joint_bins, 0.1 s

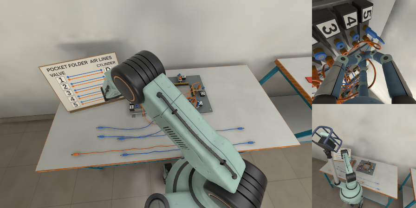R joints -44 55 86 -69 58 134, 540 271 905, 57 -51 -65, 52 -39 76, 1, tips 0 -4 143, 10 3 145, -10 3 145. Torso joints 315. Base. Head -5 60. Camera 35 204 1551, 50 -4 -87, -9 -100 0

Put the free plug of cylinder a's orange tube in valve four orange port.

128 129 128 127 128 129 0 128 128 128 128 128 128 128 128 128 128 128 128 128 128 128
